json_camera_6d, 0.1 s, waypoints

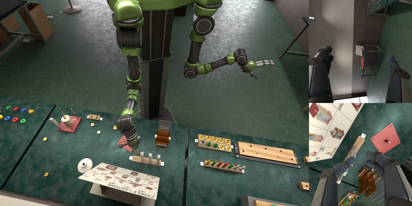R -126 284 989, -3 58 82, -48 -72 49, 25, tips 0 -22 145, 12 20 147, -12 20 146. L 781 -232 1133, 98 20 6, -17 55 82, 126, tips 0 75 145, 12 -74 147, -12 -74 147. Base. Camera 1176, 3 -58 -81
{"right": {"position": [-0.126, 0.284, 0.989], "rotation": [-0.875, 0.377, -0.304, -0.484, -0.724, 0.493], "gripper": 0.025, "thumb": [0.000, -0.022, 0.145], "index": [0.012, 0.020, 0.147], "middle": [-0.012, 0.020, 0.146]}, "left": {"position": [0.781, -0.232, 1.133], "rotation": [-0.131, 0.808, -0.575, -0.168, 0.553, 0.816], "gripper": 0.126, "thumb": [0.000, 0.075, 0.145], "index": [0.012, -0.074, 0.147], "middle": [-0.012, -0.074, 0.147]}, "base": [0.000, 0.000, 0.000]}

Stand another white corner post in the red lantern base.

{"right": {"position": [-0.086, 0.301, 0.987], "rotation": [-0.820, 0.454, -0.350, -0.572, -0.675, 0.466], "gripper": 0.024, "thumb": [0.000, -0.021, 0.145], "index": [0.012, 0.020, 0.147], "middle": [-0.012, 0.019, 0.146]}, "left": {"position": [0.781, -0.232, 1.133], "rotation": [-0.139, 0.807, -0.573, -0.169, 0.551, 0.817], "gripper": 0.126, "thumb": [0.000, 0.075, 0.145], "index": [0.012, -0.074, 0.147], "middle": [-0.012, -0.074, 0.147]}, "base": [0.000, 0.000, 0.001]}
